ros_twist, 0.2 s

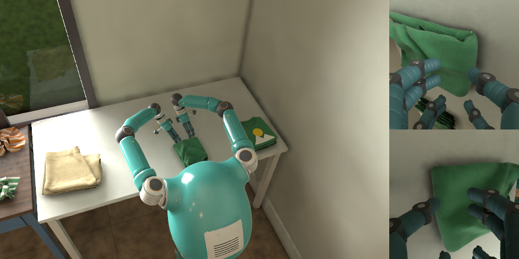R 512 -116 76, -46 -19 -87, -88 -1 47, 32, tips 0 -25 145, 12 24 147, -12 25 147. L 502 -26 74, -42 -40 -81, 88 2 -47, 32, tips 0 25 146, 12 -24 147, -12 -24 147. Base. Camera -667 385 1608, 59 -27 -76, -37 -93 4

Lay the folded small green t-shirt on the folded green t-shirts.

right_twist: {linear: {x: 0.005, y: -0.001, z: -0.030}, angular: {x: 0.00, y: 0.00, z: 0.00}}
right_gripper: {position: 0.032}
right_thumb: {thumb_x: 0.000, thumb_y: 0.000, thumb_z: 0.000}
right_index: {index_x: 0.000, index_y: 0.000, index_z: 0.000}
right_middle: {middle_x: 0.000, middle_y: 0.000, middle_z: 0.000}
left_twist: {linear: {x: 0.003, y: -0.006, z: -0.030}, angular: {x: 0.00, y: 0.00, z: 0.00}}
left_gripper: {position: 0.032}
left_thumb: {thumb_x: 0.000, thumb_y: 0.000, thumb_z: 0.000}
left_index: {index_x: 0.000, index_y: 0.000, index_z: 0.000}
left_middle: {middle_x: 0.000, middle_y: 0.000, middle_z: 0.000}
cmd_vel: {linear: {x: 0.000, y: 0.000}, angular: {z: 0.00}}
